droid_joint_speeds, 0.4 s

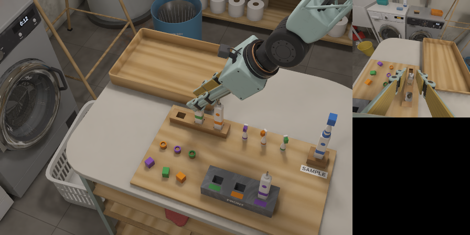R joints -5 37 117 15 -13 170, 917 61 1019, 63 0 -77, 0 -100 0, 36. Torso joints 159. Camera 629 723 1839, 30 -55 -78, -91 -40 -8

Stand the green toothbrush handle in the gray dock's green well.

[0.00, 0.00, 0.00, 0.00, -0.01, 0.00, 0.94, 0.000]
